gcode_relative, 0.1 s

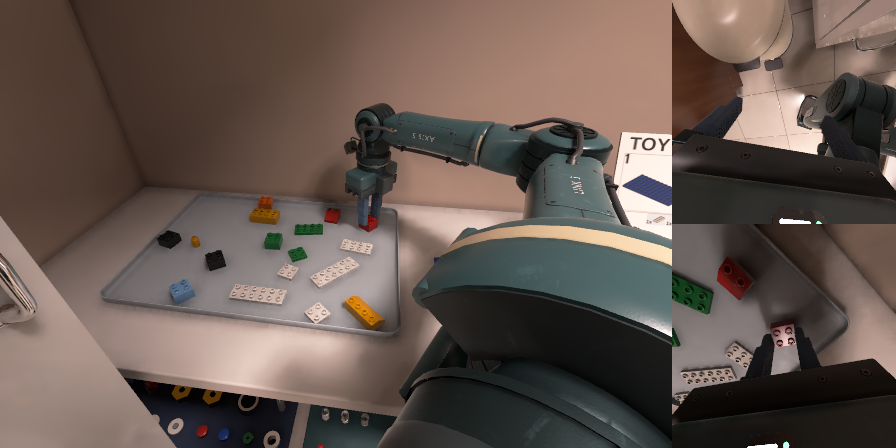R 401 -557 815, -1 0 -100, -12 -99 0, 30. L 133 283 528, 0 13 -99, 13 -98 -13, 110. Base. Head -50 36. Camera 86 -67 1209, 52 -62 -58, -77 -64 0

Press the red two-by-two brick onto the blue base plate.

T1 G91 G1 X0.0 Y0.0 Z0.0 A0.0 B0.0 C0.0 S13.0
